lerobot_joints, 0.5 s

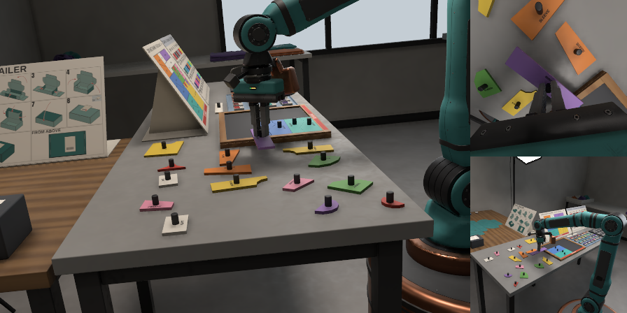R joints -22 -5 116 0 69 132, 549 195 59, 1 0 -100, 94 -34 1, 11. Camera 377 1248 331, 21 -93 -30, -98 -19 -9
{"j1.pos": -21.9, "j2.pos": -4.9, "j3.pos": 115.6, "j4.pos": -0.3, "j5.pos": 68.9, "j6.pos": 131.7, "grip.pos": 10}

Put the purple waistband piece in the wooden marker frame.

{"j1.pos": -7.0, "j2.pos": -3.4, "j3.pos": 111.0, "j4.pos": 0.1, "j5.pos": 72.3, "j6.pos": 117.3, "grip.pos": 0}
